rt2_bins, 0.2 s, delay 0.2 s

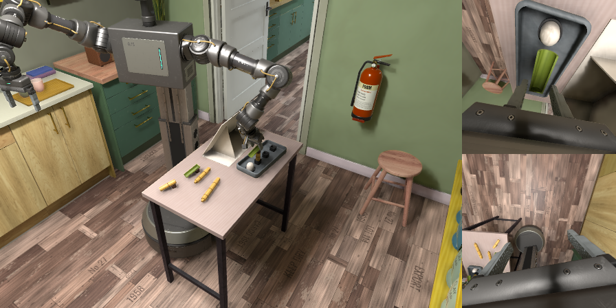R 577 -307 517, 0 0 -100, 0 -100 0, 110. L 65 531 126, -42 19 -89, -37 -93 -3, 44. Base. Camera 1464 804 1134, -77 -23 -60, -28 96 -1

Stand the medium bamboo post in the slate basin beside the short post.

0 128 128 128 128 128 128 0 151 102 131 129 132 131 153 128 128 128
